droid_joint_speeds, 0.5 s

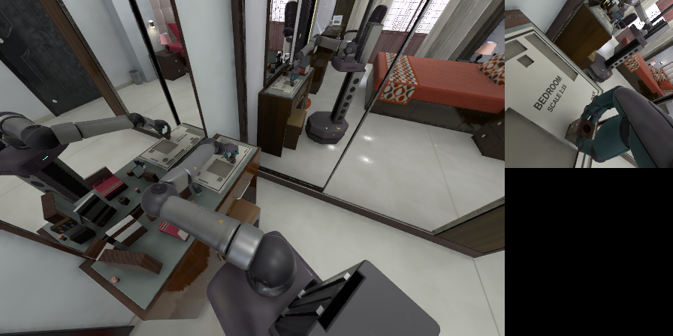R joints -27 83 -75 79 54 36 27, 640 -232 73, -6 -18 -98, 44 -89 13, 23, tips 15 26 125, 24 64 126, 7 64 126, -10 43 56, -22 42 51. Torso joints 670. Base. Head -38 48. Camera 5 106 775, 53 -41 -75, -61 -79 0

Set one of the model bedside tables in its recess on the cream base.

[-0.01, 0.00, 0.02, 0.03, 0.02, -0.06, -0.03, 0.91, 0.000, 0.000, 0.000, 0.000, 0.000, 0.000, 0.000, 0.000, 0.000, 0.000, 0.000, 0.000, 0.000, 0.000, 0.000, 0.000, 0.000, 0.000, 0.000, 0.00, 0.00]
